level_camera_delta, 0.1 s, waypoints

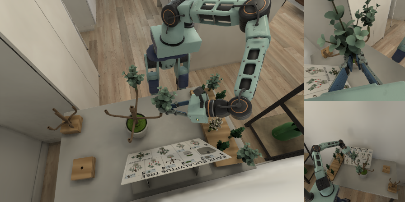R 37 547 289, -84 48 27, 30 -2 95, 11. Base. Camera 843, -3 86 51, 100 3 0

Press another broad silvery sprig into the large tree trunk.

R498499500499499499489 B500500500
